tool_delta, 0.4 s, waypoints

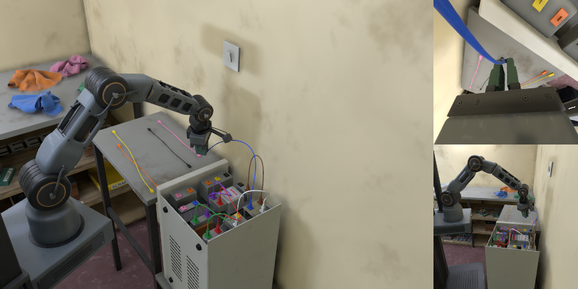R -46 844 1250, 3 98 18, -25 18 -95, 9. Camera 968, 0 55 84, 100 -1 0

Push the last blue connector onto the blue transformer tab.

R517605468508524446491
